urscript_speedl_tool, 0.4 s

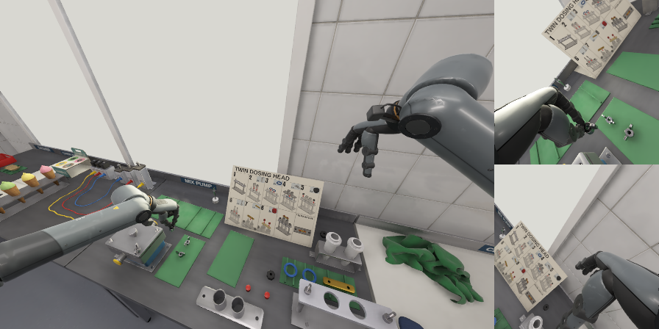R 293 233 381, 0 100 0, 4 0 100, 96, tips 17 -13 122, 29 106 123, 6 107 125, -18 107 121. L -312 571 434, -10 99 -3, -58 -9 -81, 0, tips 16 -38 123, 24 -52 125, 6 -45 64, -13 -42 57. Base. Camera 715, 0 55 84, 100 0 0

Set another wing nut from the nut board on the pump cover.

speedl(in_tool([0.000, 0.000, 0.000, 0.00, 0.00, 0.00]), a=5) # right
rq_move(0) # right
set_thumb([0.000, 0.000, 0.000]) # right
set_index([0.000, 0.000, 0.000]) # right
set_middle([0.000, 0.000, 0.000]) # right
set_ring([0.000, 0.000, 0.000]) # right
speedl(in_tool([-0.109, 0.082, -0.080, 0.00, 0.00, 0.05]), a=5) # left
rq_move(255) # left
set_thumb([0.000, 0.000, 0.000]) # left
set_index([0.000, 0.000, 0.000]) # left
set_middle([0.000, 0.000, 0.000]) # left
set_ring([0.000, 0.000, 0.000]) # left
set_base([0.000, 0.000, 0.000])
